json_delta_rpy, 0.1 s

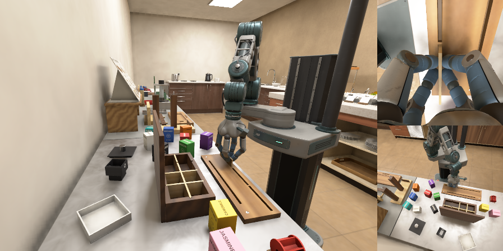R 378 17 50, 0 0 -100, 47 -89 0, 11, tips 0 -15 158, 16 0 158, 0 15 158, -15 0 158. Camera 870 507 376, -49 -82 -28, -86 51 2

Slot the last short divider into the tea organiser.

{"arm": {"grip": 0.00, "thumb": {"thumb_x": 0.0, "thumb_y": 4.9, "thumb_z": -3.4}, "index": {"index_x": -5.8, "index_y": 0.0, "index_z": -4.5}, "middle": {"middle_x": 0.0, "middle_y": -5.8, "middle_z": -4.7}, "ring": {"ring_x": 5.7, "ring_y": 0.0, "ring_z": -5.0}}}
